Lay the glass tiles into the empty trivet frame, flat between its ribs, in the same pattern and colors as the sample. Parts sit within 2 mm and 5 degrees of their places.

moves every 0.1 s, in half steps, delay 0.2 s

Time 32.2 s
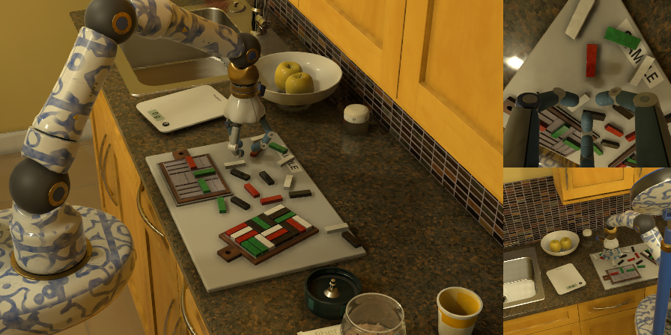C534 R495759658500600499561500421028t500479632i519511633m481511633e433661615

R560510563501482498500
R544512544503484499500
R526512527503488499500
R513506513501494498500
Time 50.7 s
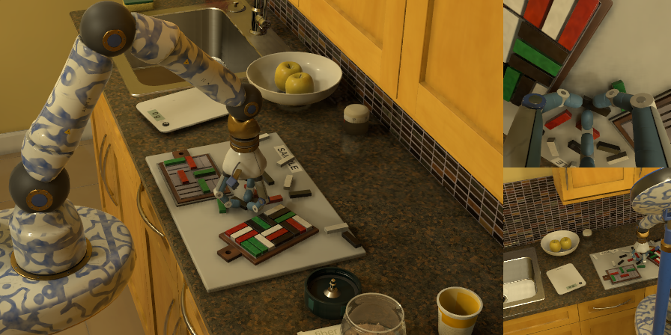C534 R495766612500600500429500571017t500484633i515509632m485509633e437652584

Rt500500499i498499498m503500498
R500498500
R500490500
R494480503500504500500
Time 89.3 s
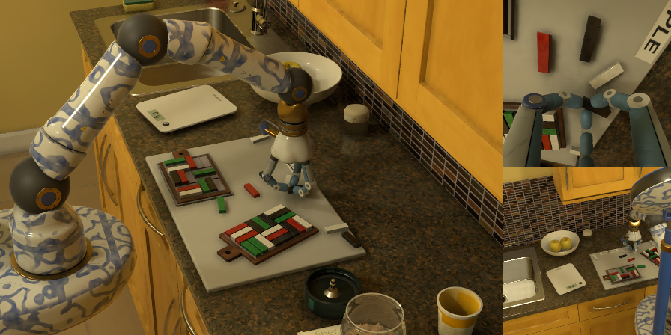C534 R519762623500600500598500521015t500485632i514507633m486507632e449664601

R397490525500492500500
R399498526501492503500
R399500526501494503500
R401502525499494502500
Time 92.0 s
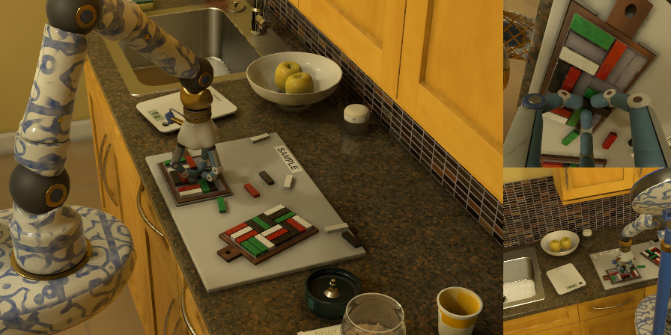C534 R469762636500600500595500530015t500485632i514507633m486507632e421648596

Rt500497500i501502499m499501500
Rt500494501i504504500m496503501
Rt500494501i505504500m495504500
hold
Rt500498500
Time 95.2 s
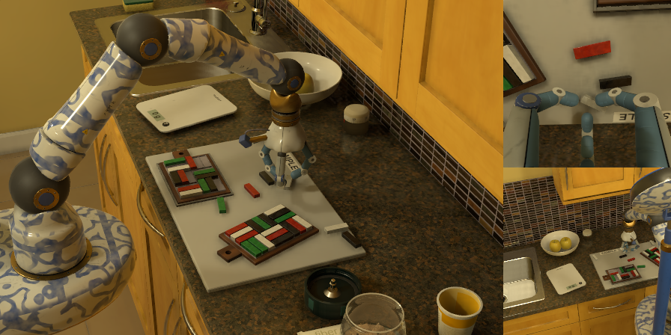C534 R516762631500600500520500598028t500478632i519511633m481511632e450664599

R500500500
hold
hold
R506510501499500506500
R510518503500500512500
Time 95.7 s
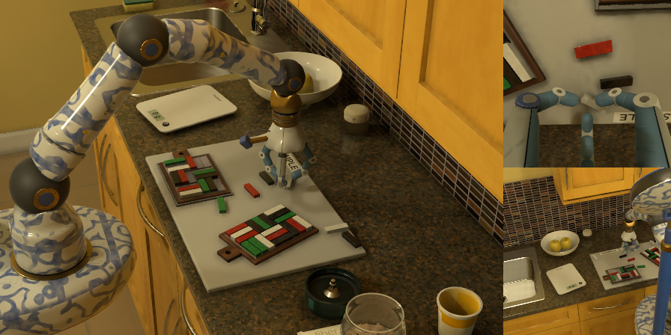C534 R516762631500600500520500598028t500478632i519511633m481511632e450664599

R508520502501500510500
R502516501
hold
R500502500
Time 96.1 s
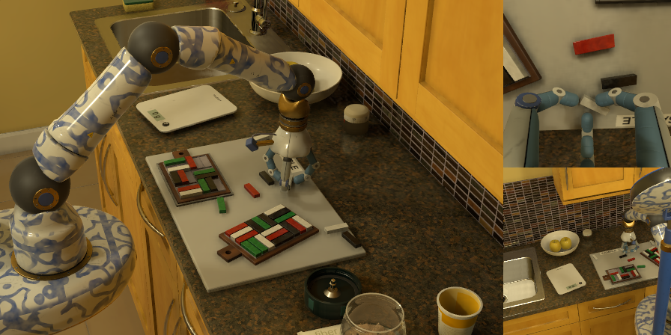C534 R517765631494600500519501598028t500478632i519511633m481511632e454668599

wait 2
Rt500504500i497498500m502499500
Rt500506500i496497500m504498500
Ri496497500
Rt500504500i495497500m504498500
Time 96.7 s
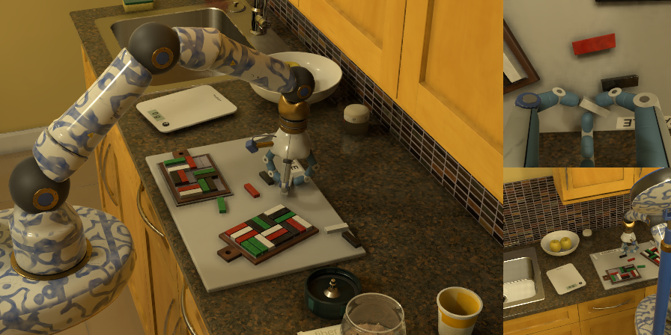C534 R517766631494600500519501598027t500479633i518511633m481511632e455668600

Rt500503500i495498500m504497500
Rt500503500i495498500m504497500
Rt500499500i499500499m500499500
Rt500500499i497499497m502500498
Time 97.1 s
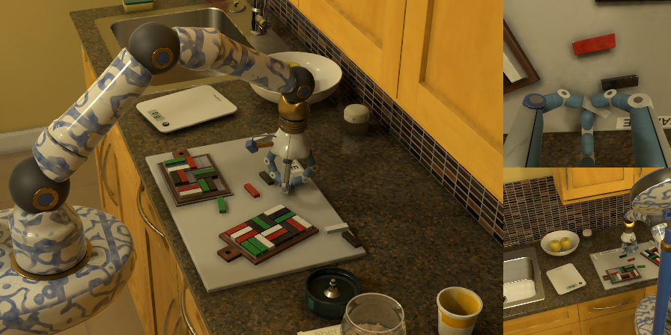C534 R517766631494600500519501598016t500485633i513507633m485509632e455668600

hold
R500494500i498499498
R497486498498498499500
R483476497500490493500
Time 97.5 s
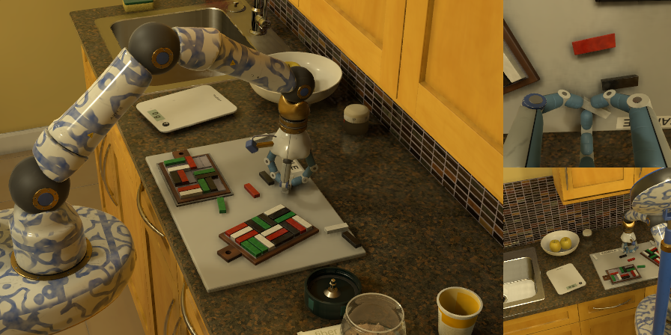C534 R517766631494600500519501598015t500485632i513507633m485508633e455668600

R467470497500482488500
R440470495501474491500m502499499
R419474492501468498500
R408484490500466500500
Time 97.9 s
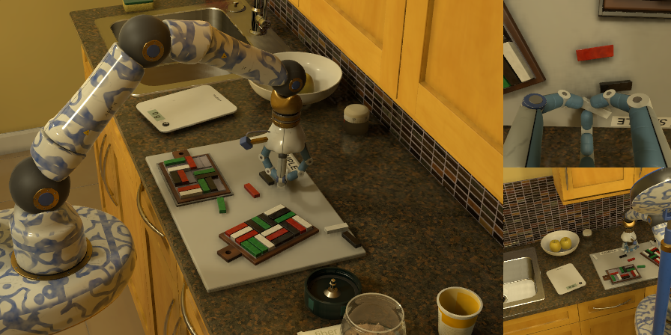C534 R514761631499600500512500599015t500485632i513507632m485508632e449663598

R408494490499466502500
R410502491499466502500
R417506491499468502500
R440508492499474502500
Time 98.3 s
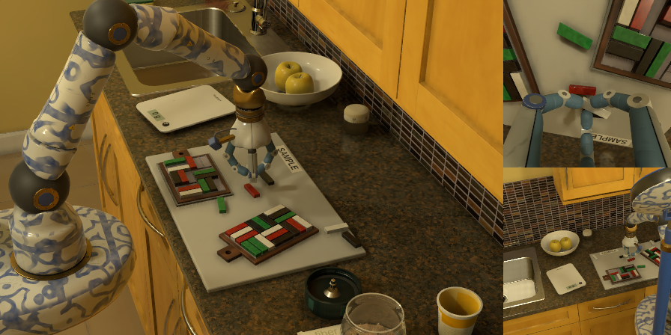C534 R495758629501600500488500599015t500485632i513507632m485508632e435653593

R463508496501480503500
R484504500501488503500
hold
R500500500
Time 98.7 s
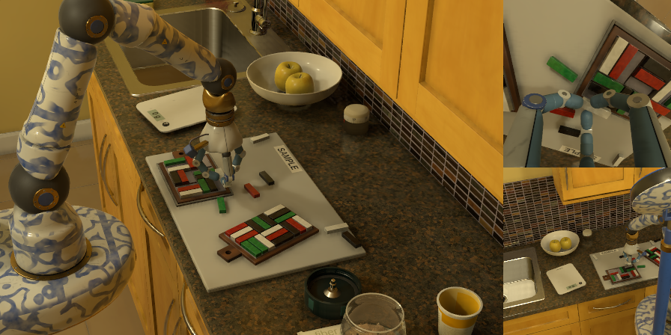C534 R481760627501600500468500595015t500485632i513507632m485508632e427649589

hold
hold
Rm502500499
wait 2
R498506499500504500500
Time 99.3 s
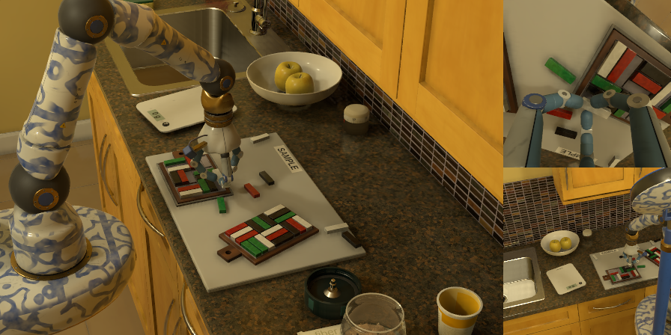C534 R481760627500600500466500594015t500485632i513507632m485508632e427649589

R497512498500508500500
R497514498500506500500
R498512499
hold
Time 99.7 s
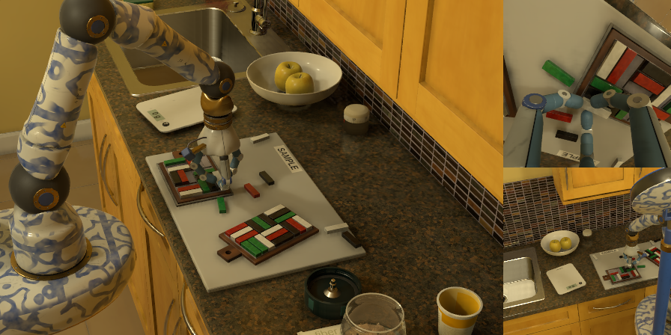C534 R480761627500600500469500595015t500485632i513507632m485508632e428649590

hold
hold
Rt500499500
Rt500497500i502502500m499501500
Rt500494500i505504500m497502500
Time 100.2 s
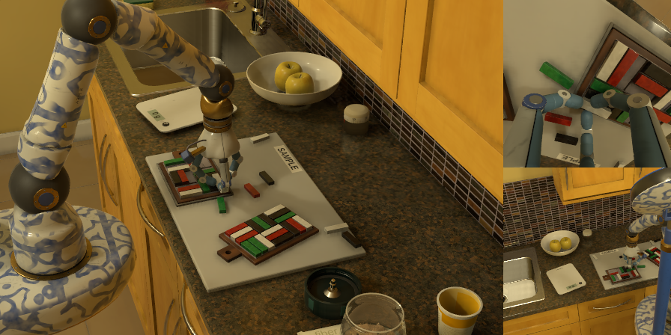C534 R480763627500600500470500595015t500485632i513507632m485508632e429649590

Rt500494500i506504500m496503500
hold
hold
hold
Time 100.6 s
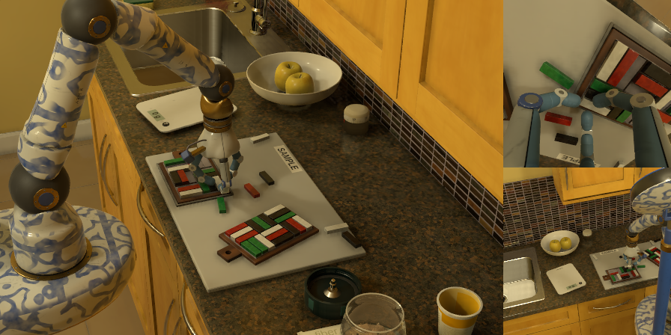C534 R480763627500600500470500595023t500480632i516509632m483510632e429649590

hold
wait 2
R498492499
R502486497
R513486489500498500500
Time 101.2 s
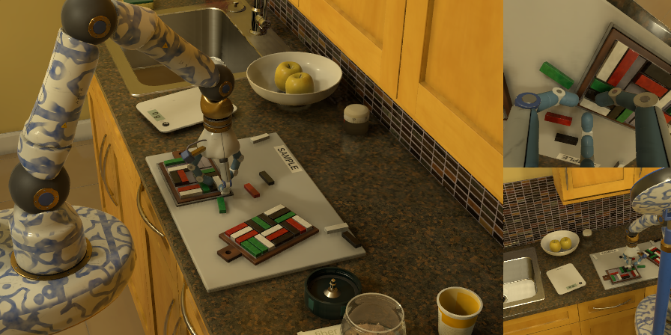C534 R480762627500600500470500595028t500478632i519511632m481511632e429649590

R530488481500496500500
R552490463500494500500
R572492449500494500500
R580496443500494500500
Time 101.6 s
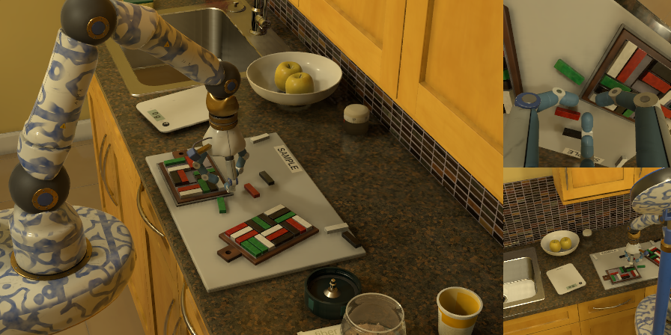C534 R485759624500600500468500595028t500478632i519511632m481511632e429649589

R584498440498492499500
R583500442498492499500
R583500442500492500500
R583500442501492498500
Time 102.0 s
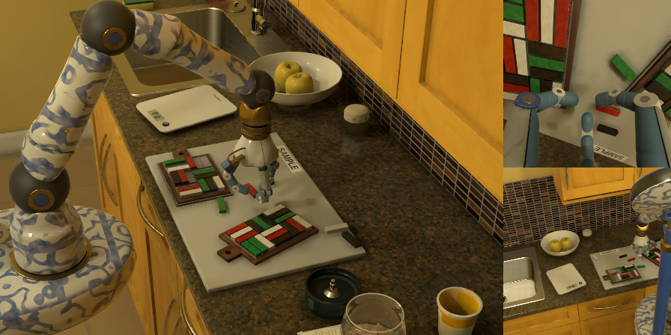C534 R503759611500600500462500593028t500478632i519511632m481511632e437652586

R581500441499492497500
R580500443498494499500
R582500444500494500500
R583500442501492498500
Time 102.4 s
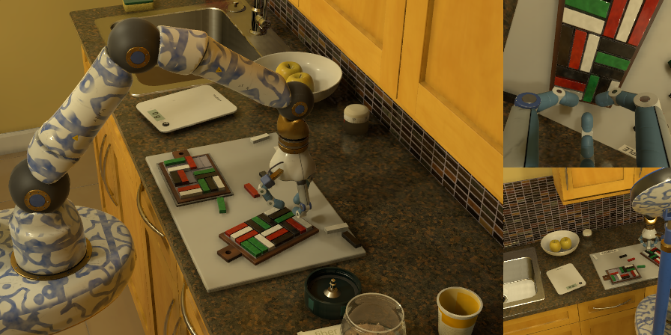C534 R521759599499600500457500590028t500478632i519511632m481511632e449659582

R580502443499492497500
R578506446499494497500
R574510449499494497500
R556512461499494497500
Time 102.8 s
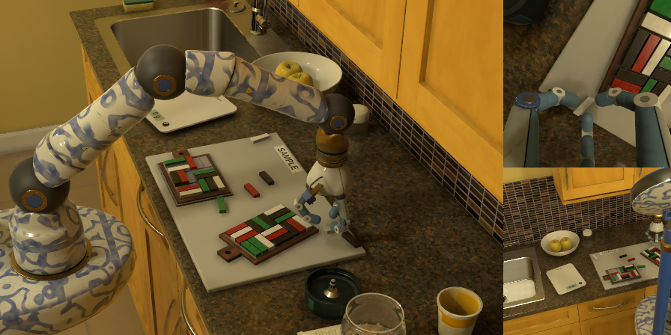C534 R539759587499600500452500588028t500478632i519511632m481511632e461670577

R532512477500496500500
R515506490
R505502496499498497500
hold
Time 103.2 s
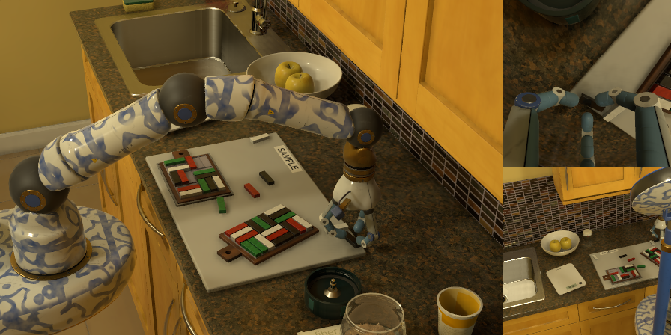C534 R550761580499600500449499586028t500478632i519511632m481511632e470681574

hold
hold
R503510506500498500500
R506518510500496500500
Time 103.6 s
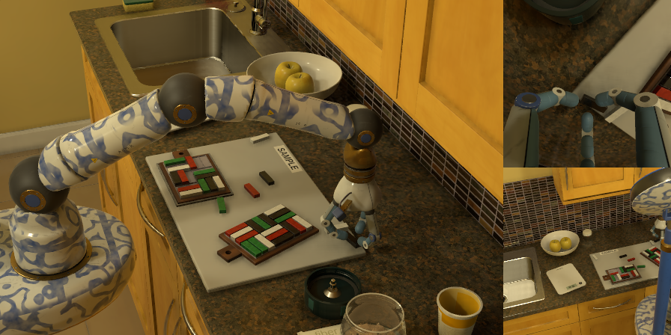C534 R550762579500600500448500585028t500478632i519511632m481511632e470681574

R507520509
R502514504
R499508502
hold
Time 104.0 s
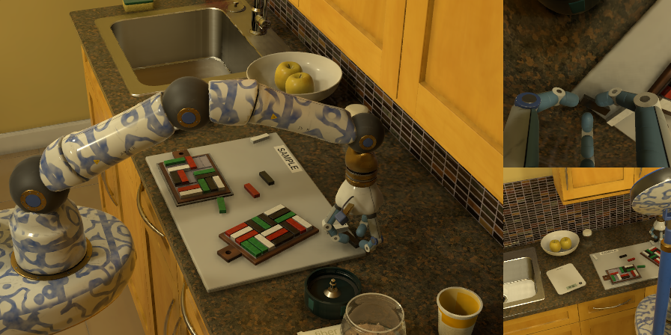C534 R551765581500600500446500584028t500478632i519511632m481511632e472684574

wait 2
Rt500505500i496498500m504497500
hold
Rt500505500i496498500
Rt500504500i496498500m504498500
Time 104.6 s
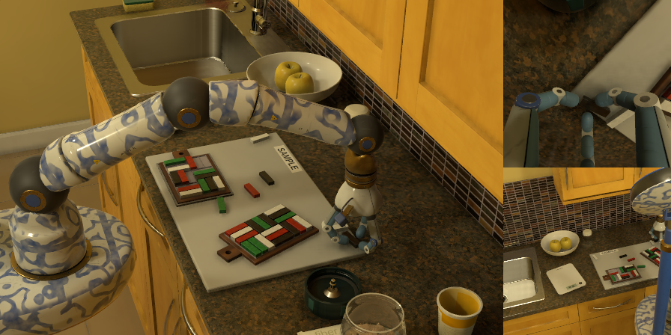C534 R551766581500600500447500584026t500479632i518510632m482511632e472684574

Ri496498500m504498500
Rt500503500i496498500m504498500
Rt500499500i499500499m501500499
Rt500500499i498499498m502499498
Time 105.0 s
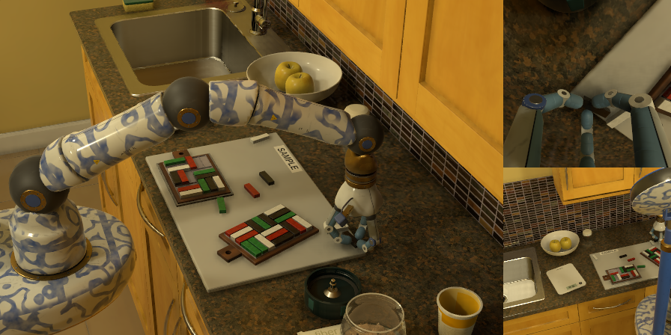C534 R551766581500600500447500584016t500485632i514508633m486508633e472684574

R500496500
R500490500
R495480501500504500500
R484474507500514500500
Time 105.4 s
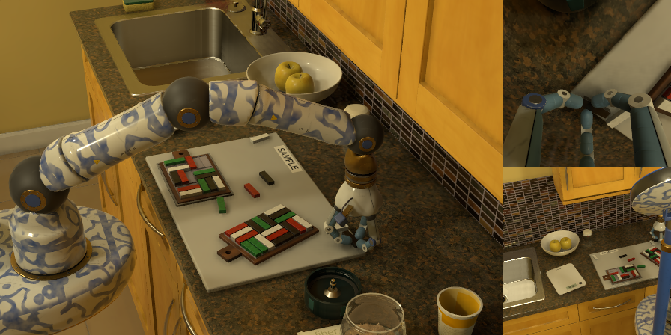C534 R551765581500600500447500584015t500485632i514507633m486507633e472684574

R467470517500524500500
R449472528500530500500
R437480532500534500500
R433490535501536503500
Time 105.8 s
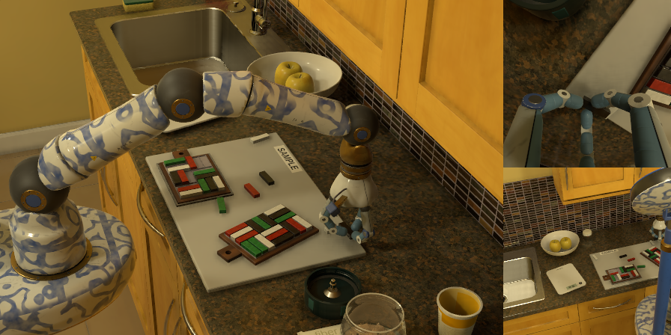C534 R547760583500600500455500589015t500485632i514507633m486507633e468678576

R433496535501536503500
R434500533500534500500
R434500533500534500500e454462526
R434498533499536502500
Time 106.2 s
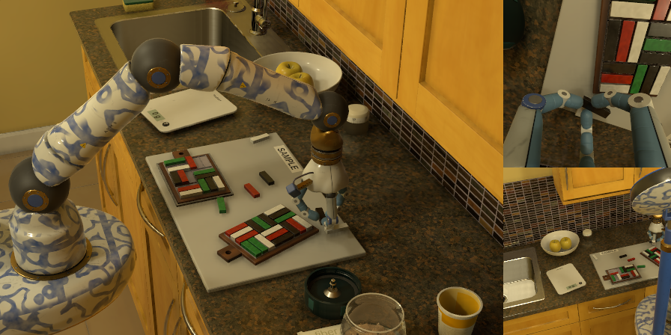C534 R533758590500600500481500598015t500485632i514507633m486507633e457666580

R435498536501536503500m502500499
R434498533501534503500
R434500533500534500500
R435500536500536500500
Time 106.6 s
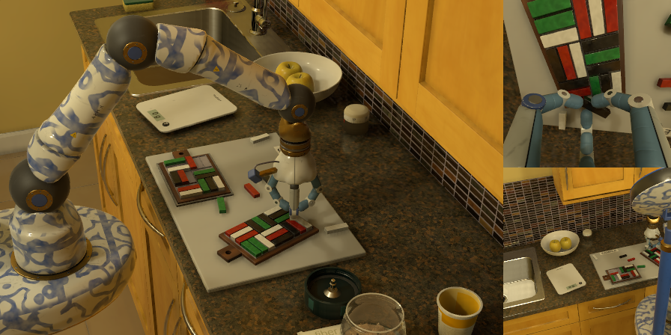C534 R518758597501600500508500600015t500485632i514507633m486507633e447658585

R435498536501536503500
R436498534501534503500
R436500534500534500500
R434500533500536500500
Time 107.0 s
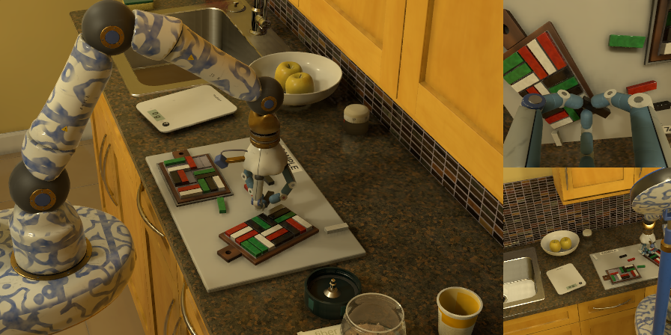C534 R504758605501600500534500594015t500485632i514507633m486507633e437652587

R434500533501536503500
R434500533501536503500
R436500534500534500500
R435498536500534500500
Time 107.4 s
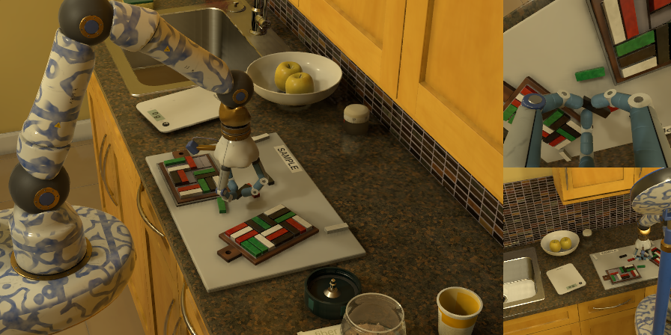C534 R489758612500600500558500581015t500485632i514507633m486507633e427648588

R436498534502536501500
R435500531502536501500
R437502532499536502500
R437504535499536502500
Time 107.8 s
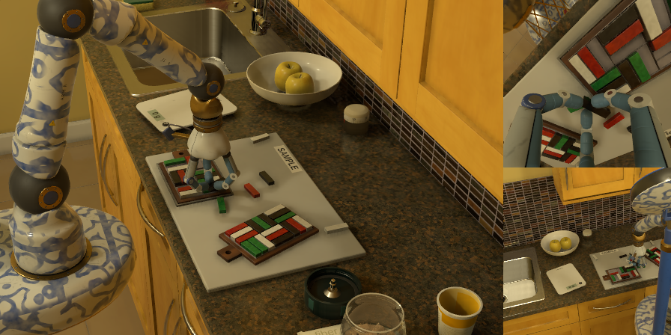C534 R474758619501600500578499563015t500485632i514507633m486507633e418645587

R448506530502532501500
R464506518502524501500
R482506508500516500500
R494504503
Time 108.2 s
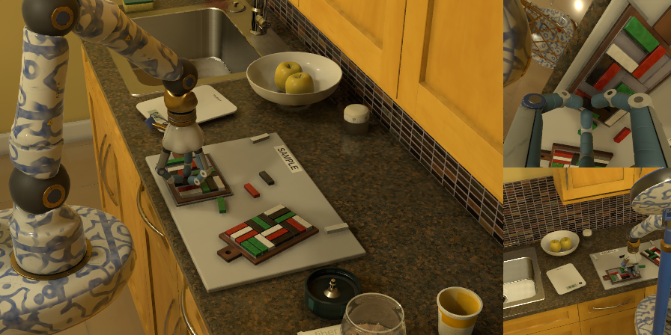C534 R461759626501600500591500541015t500485632i514507633m486507633e413644586

R499500502502502501500
R500498500
hold
hold
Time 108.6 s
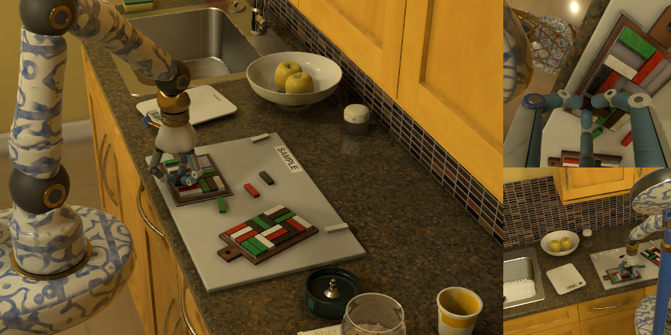C534 R459760627500600500594500534015t500485632i514507633m486507633e412644586

hold
hold
R502508501500498500500
R502514501500496500500
R501514498
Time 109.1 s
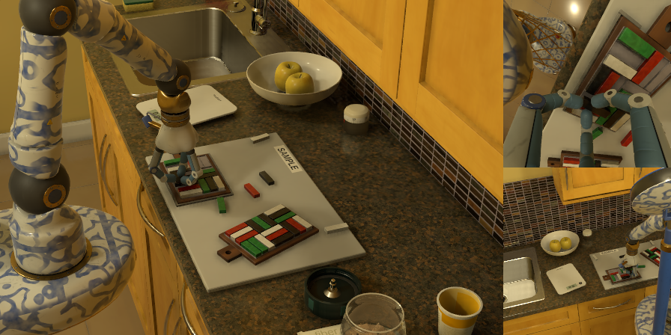C534 R459760627500600500594500534015t500485632i514507633m486507633e412644586

R501510498500498500500
hold
hold
hold
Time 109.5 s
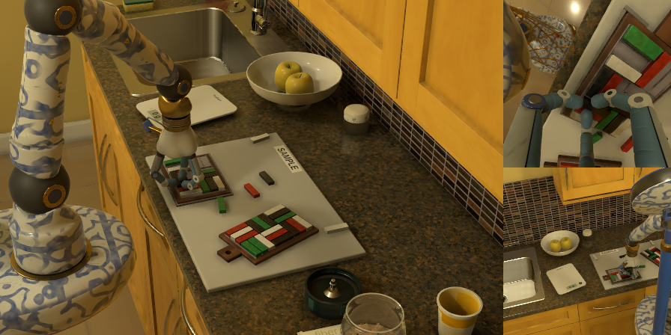C534 R459762627500600500593500536015t500485632i514507633m486507633e414645588

hold
Rt500498500i500501499m500501499
Rt500495501i503502500m497502500
Rt500494501i505504500m495504500
Rt500495501
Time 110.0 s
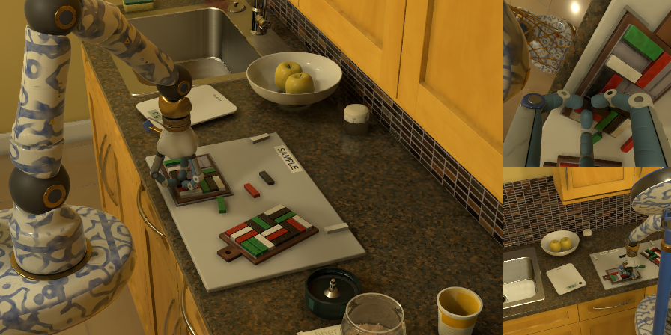C534 R459762627500600500593500536016t500484632i514508632m486508632e414645588

hold
hold
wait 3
R500494500
R500488500500502500500
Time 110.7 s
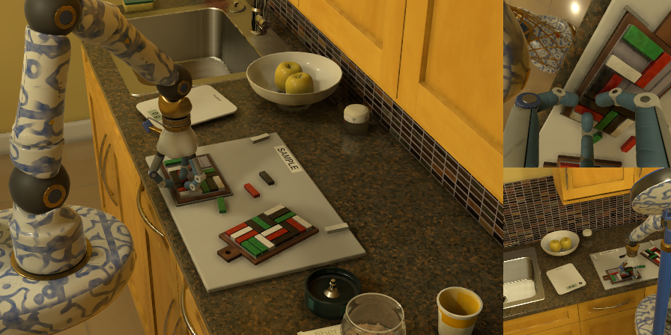C534 R459762627500600500593500536028t500478633i519511632m481511633e414645588

R504484500500510500500
R513486501500520500500
R524490503500528500500
R533494503500534500500
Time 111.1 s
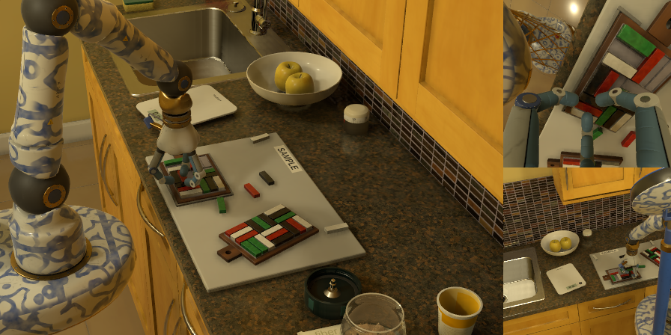C534 R460760627500600500595500531028t500478633i519511632m481511633e413644587

R536496503500536500500
R536500503500536500500
R536500503498536499500
R536500503498536499500
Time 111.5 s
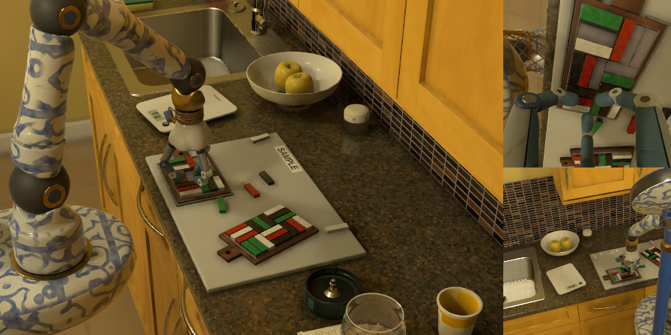C534 R467759628500600500600500505028t500478633i519511632m481511633e416645589

R536500503501536498500
R536500503501536498500
R535500504500536500500
R535500504500536500500
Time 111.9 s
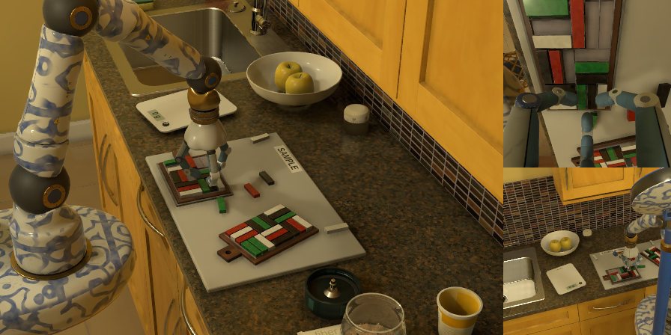C534 R475759629500600500597500478028t500478633i519511632m481511633e420647592

R536500503501536498500
R534498501501536498500
R536500503500536500500
R536500503500536500500
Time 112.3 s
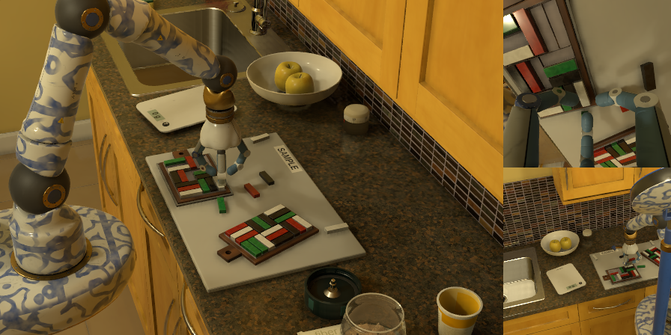C534 R482759630500600500587500452028t500478633i519511632m481511633e425649596

R536500503498536499500
R535500504499536497500
R533506503501536498500
R531510502501534498500
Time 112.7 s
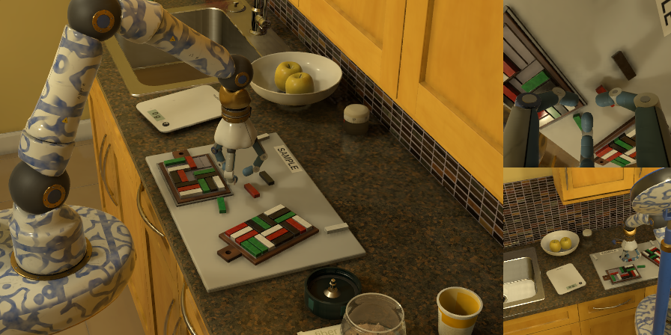C534 R490759630500600499571500429028t500478633i519511632m481511633e429652599

R524512503500528500500
R513510501500522500500
R507506500501512498500
hold
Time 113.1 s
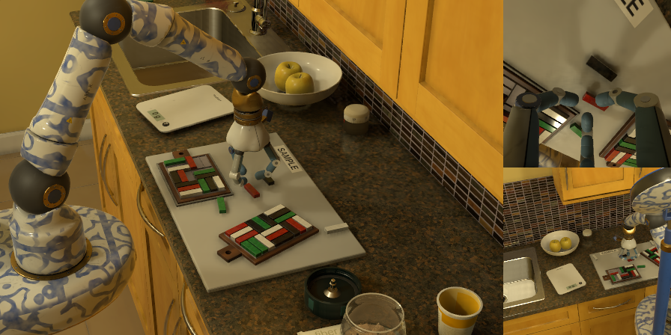C534 R496761631499600500552500414028t500478633i519511632m481511633e433655603

R500500500500500500500
hold
hold
R496508495
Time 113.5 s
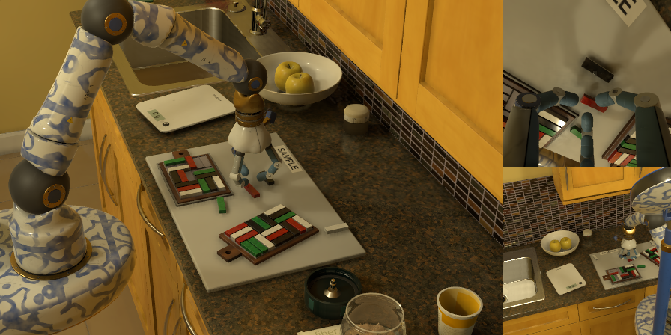C534 R497762631500600500549500413028t500478633i519511632m481511633e434656604

R493518491
R495520492
R499516497
hold
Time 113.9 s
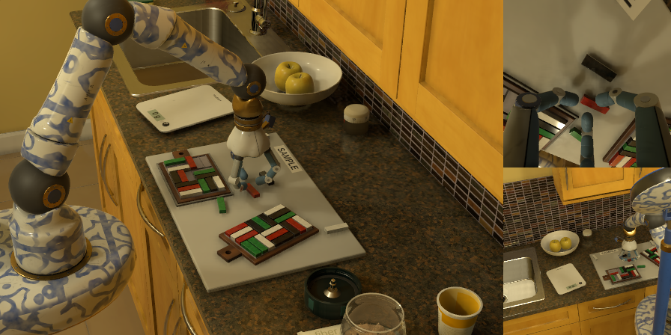C534 R496764630500600500549500413028t500478633i519511632m481511633e434656604

hold
hold
Rt500504500i498498500m502498500
Rt500506500i496497500m504497500
Rt500506500
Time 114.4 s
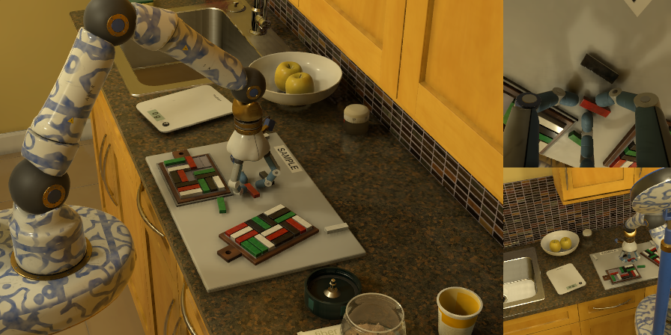C534 R496766630500600500549500413028t500478633i519511632m481511633e435656604

Rt500504500i496498500m504498500
Rt500504500i496498500m505498500
Rt500504500i496498500m505498500
Rt500504500i496498500m505497500
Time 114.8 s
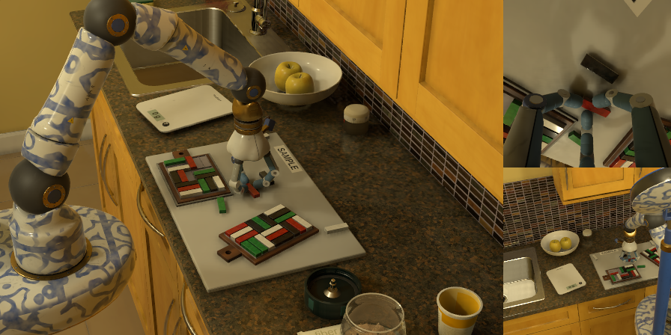C534 R496766630500600500549500413017t500485633i515508632m485508633e435656604

Rt500500499i498499498m502499498
hold
R501494498
R497486501
R488476512500504500500
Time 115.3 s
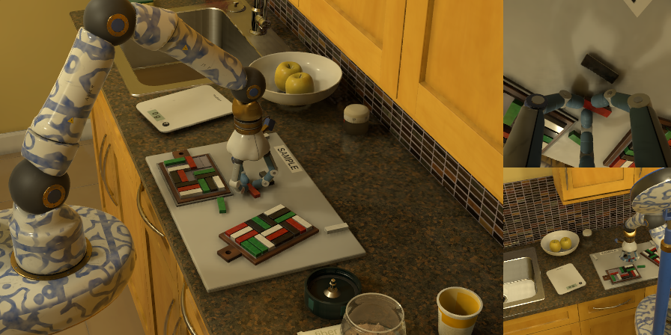C534 R496766630500600500549500413014t500486633i514507633m486507633e435656604

R476472525500506500500
R457472545500508500500
R442476563500510500500
R432486571500510500500
